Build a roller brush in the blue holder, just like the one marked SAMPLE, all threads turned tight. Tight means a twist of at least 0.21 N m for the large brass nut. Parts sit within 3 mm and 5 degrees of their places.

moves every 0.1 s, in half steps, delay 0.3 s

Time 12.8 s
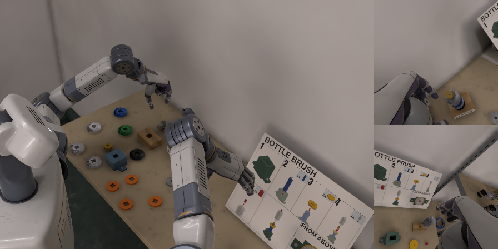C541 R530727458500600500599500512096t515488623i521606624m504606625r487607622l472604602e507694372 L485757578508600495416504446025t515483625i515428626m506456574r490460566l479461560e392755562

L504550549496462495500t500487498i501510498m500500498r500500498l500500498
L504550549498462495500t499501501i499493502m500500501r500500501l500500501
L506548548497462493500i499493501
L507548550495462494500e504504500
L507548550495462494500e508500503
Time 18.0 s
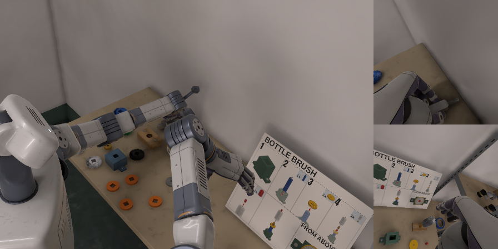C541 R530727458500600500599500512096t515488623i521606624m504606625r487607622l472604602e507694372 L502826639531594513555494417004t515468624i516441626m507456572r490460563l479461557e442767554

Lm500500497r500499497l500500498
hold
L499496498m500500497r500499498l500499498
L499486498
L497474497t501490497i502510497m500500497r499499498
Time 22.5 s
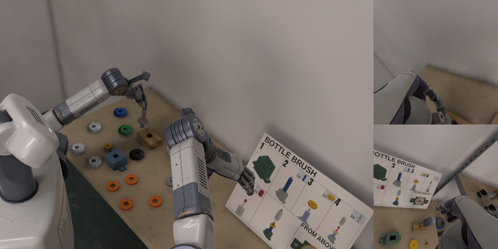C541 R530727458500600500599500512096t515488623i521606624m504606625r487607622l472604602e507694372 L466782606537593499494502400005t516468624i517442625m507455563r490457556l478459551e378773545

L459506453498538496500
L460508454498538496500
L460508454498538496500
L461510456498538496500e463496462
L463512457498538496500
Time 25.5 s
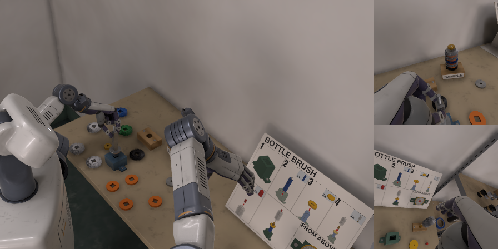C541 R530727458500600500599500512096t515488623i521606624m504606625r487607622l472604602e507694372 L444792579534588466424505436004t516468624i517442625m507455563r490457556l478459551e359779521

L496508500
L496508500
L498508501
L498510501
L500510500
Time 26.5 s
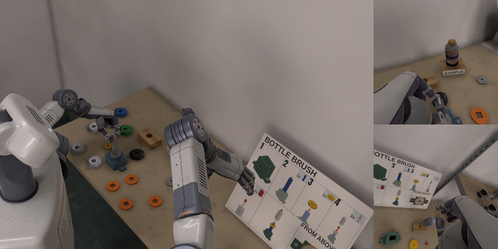C541 R530727458500600500599500512096t515488623i521606624m504606625r487607622l472604602e507694372 L443798579534588466424505436004t516468624i517442625m507455563r490457556l478459551e360780519

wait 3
L499500498t501491498i501508498
Lt500497499i500503499
Lt500501500i500499500
Lt500503500i500497500
Lt501505500i500495500
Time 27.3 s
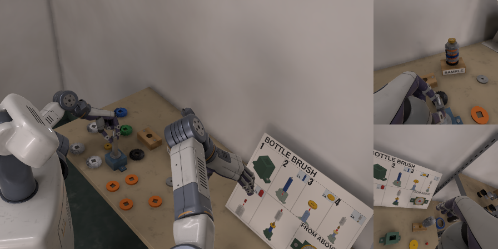C541 R530727458500600500599500512096t515488623i521606624m504606625r487607622l472604602e507694372 L443799579534588466424505436005t515468624i516441626m507455563r490457556l478459551e360781518

Lt500505500i499493500m500502503r500501502l500500503
Lt500502500i499495500m500501504r500502506l500501503
Lm500501508r500500505l501502506
Lm500502505r500501503l500501504
Lm499500506r500500502l500500503
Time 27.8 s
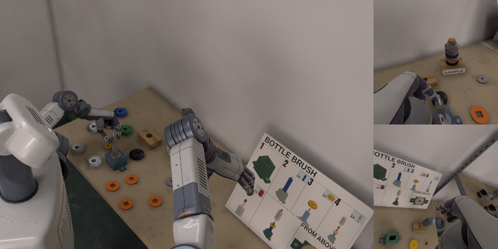C541 R530727458500600500599500512096t515488623i521606624m504606625r487607622l472604602e507694372 L443799579534588466424505436013t516473624i516435626m507456564r490458557l478459552e360781518

Lm499500504r500500502l500500502
Lr500500502
Lm500500502r500500502l500500502
Ll500500501
Lt499504501i499495501r500500502
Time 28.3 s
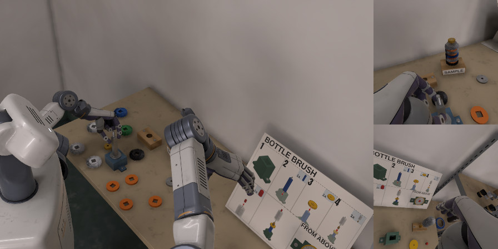C541 R530727458500600500599500512096t515488623i521606624m504606625r487607622l472604602e507694372 L443799579534588466424505436013t515473624i515433626m506457573r490459563l478460558e360781518

Lt499516502i499482502r500501501
Lt499528501i499470500r500501501
Lt500532499i500469497
Lt501525497i501479496l501501501
hold
hold
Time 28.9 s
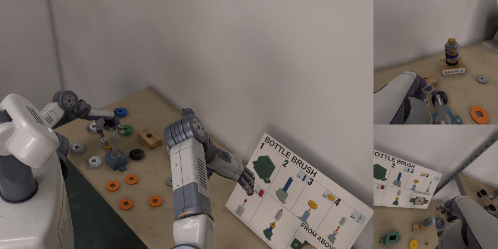C541 R530727458500600500599500512096t515488623i521606624m504606625r487607622l472604602e507694372 L443799579534588466424505436045t514493626i514409627m506457574r490460566l478460559e360781518

hold
L497484503t500495501i500506501
L497464508t500485501i500511502
L512442517500506500500t500485500i500513501
L531434526501512502500t500488496i500513494
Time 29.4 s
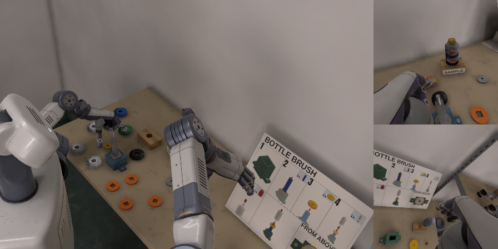C541 R530727458500600500599500512096t515488623i521606624m504606625r487607622l472604602e507694372 L443798579534588466424505436069t515511623i515396624m506457574r490460566l479461560e360780519

L556446541502520504500t500491492i500511490
L573474551502526504500t500496493i500505492
L569526546502530504500t499498495i499502494
L555574535502530504500t500498499i500501500
L535602519502530504500t500494498i500505499m500500499r500500499l500500499
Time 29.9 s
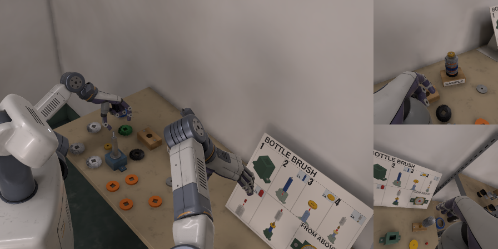C541 R530727458500600500599500512096t515488623i521606624m504606625r487607622l472604602e507694372 L453785587527589463415504447039t516491618i516416617m506457574r490460566l479461560e367772537

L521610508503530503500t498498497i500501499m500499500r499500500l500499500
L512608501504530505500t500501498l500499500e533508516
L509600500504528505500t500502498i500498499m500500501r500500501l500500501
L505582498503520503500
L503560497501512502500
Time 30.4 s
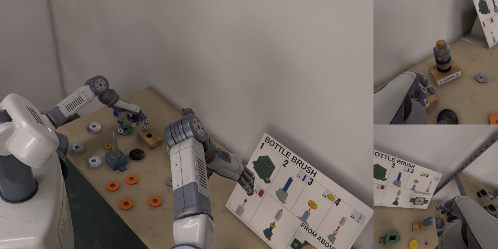C541 R530727458500600500599500512096t515488623i521606624m504606625r487607622l472604602e507694372 L461806592515590458405502470035t514487614i515419615m506456574r490460566l479461559e377773545

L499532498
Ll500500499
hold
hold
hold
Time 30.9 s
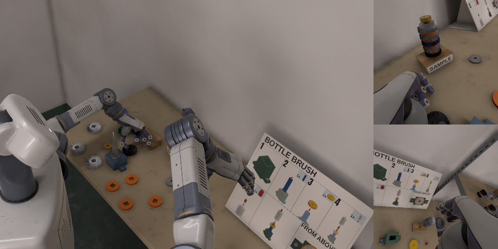C541 R530727458500600500599500512096t515488623i521606624m504606625r487607622l472604602e507694372 L462822592507590458401500483037t515489613i515418614m506457575r490460566l479461560e384775547

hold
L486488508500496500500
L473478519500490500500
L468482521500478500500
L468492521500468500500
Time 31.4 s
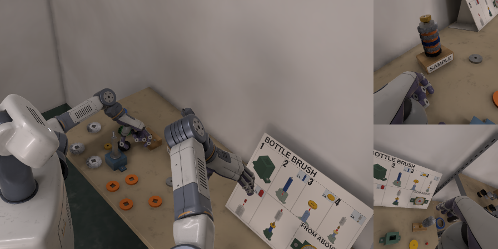C541 R530727458500600500599500512096t515488623i521606624m504606625r487607622l472604602e507694372 L461822592507591458402499482037t515489613i515418614m506457575r490460566l478461559e384775547

L466498522500462500500
L466500522502462499500
L466504522502460499500
L467508519500462500500
L472514517500472500500
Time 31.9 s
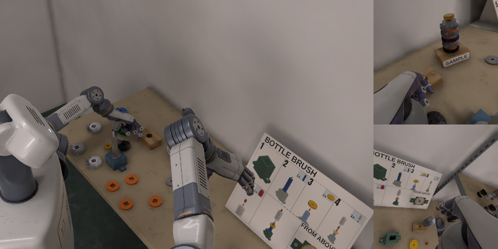C541 R530727458500600500599500512096t515488623i521606624m504606625r487607622l472604602e507694372 L453819598519591462411500455037t515489613i515418614m506457575r490460566l478461559e375776541

L473518514500482500500
L484514509500490500500
hold
hold
hold
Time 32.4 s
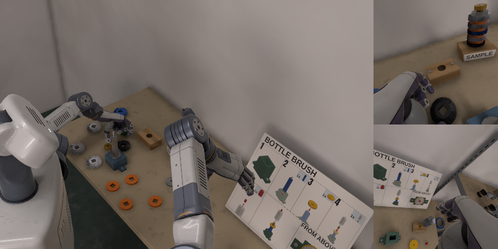C541 R530727458500600500599500512096t515488623i521606624m504606625r487607622l472604602e507694372 L446822603527591467423500436037t515489613i515418614m506457575r490460566l478461559e371778535

L506510493
L511520486
L511528486
L509528490e502506495
L504522494
L501514497t501496495i501505493
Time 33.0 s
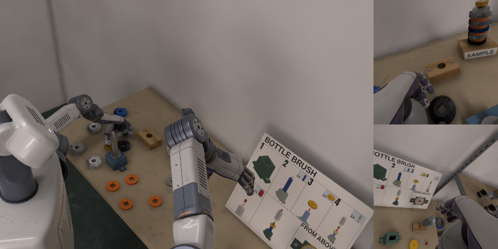C541 R530727458500600500599500512096t515488623i521606624m504606625r487607622l472604602e507694372 L447824601527591468423500436037t515489613i515418614m506457575r490460566l478461559e371779534

L502508499t502488493i502511493
L502504499i501511495
L500502500t499500502i499500502m500500499r500500499
Lt498499503i500504502m500500497r500500498l500500498
Lt498496502i501508500r500500497l501500497
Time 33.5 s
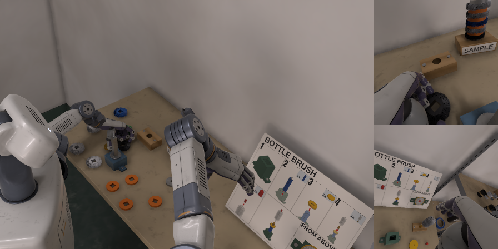C541 R530727458500600500599500512096t515488623i521606624m504606625r487607622l472604602e507694372 L448829600527591468423500436032t516486609i516421609m506457575r490460566l478461559e372781533

Lt500494500m500500497r500500497
Lt500493499m500500497r500500497l501499497
L500500500i501506498m500500497r500500497
L500488500m500500497r500500497l500499498
L500472500500502500500m500500497r500500497l500500498
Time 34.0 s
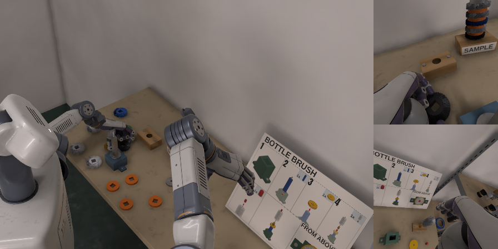C541 R530727458500600500599500512096t515488623i521606624m504606625r487607622l472604602e507694372 L448830600527591468423500436032t515486611i515421611m506457571r490460563l479461557e372781533

L500450500500508500500
L499432498500516500500m500500497r500499497l500499498
L501414493500522500500
L500400489500526500500m500500497l500499498
L498394481500528500500m500499498r499499499
